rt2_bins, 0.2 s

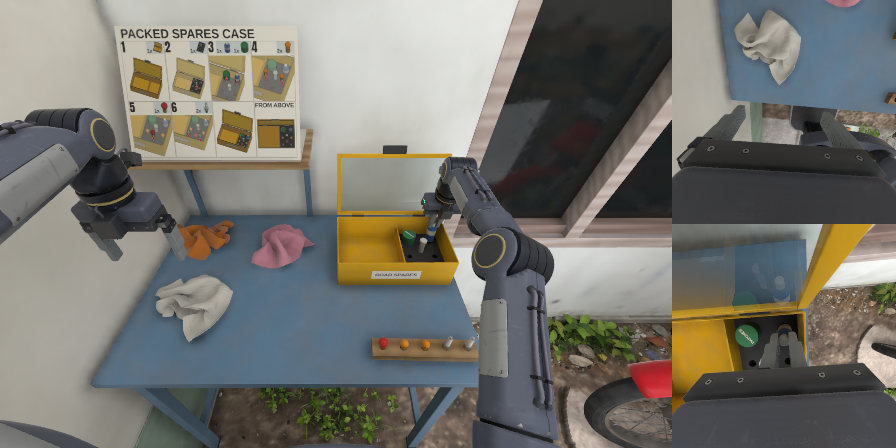R 729 -307 107, 22 0 -98, 2 -100 0, 13. L 411 344 313, 0 0 -100, 1 -100 0, 110. Base. Head 0 41. Camera 58 0 696, 75 0 -66, 0 -100 0

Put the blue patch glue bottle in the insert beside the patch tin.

0 127 129 127 128 128 126 254 128 128 128 128 128 128 0 128 128 128 128 128
